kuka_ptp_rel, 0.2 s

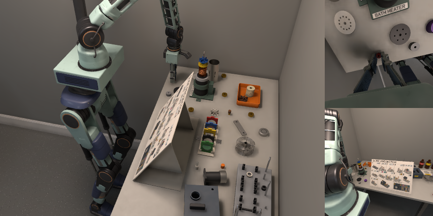R joints -34 46 13 119 -31 18 70, 315 290 23, 0 1 -100, 5 -100 -1, 16. Torso joints 427. Base. Camera 697 -1123 1109, -22 71 -66, 95 30 0

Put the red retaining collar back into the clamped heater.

PTP_REL {A1 0.91, A2 -1.71, A3 1.08, A4 0.58, A5 0.63, A6 1.29, A7 -0.64}
GRIP(0.0)
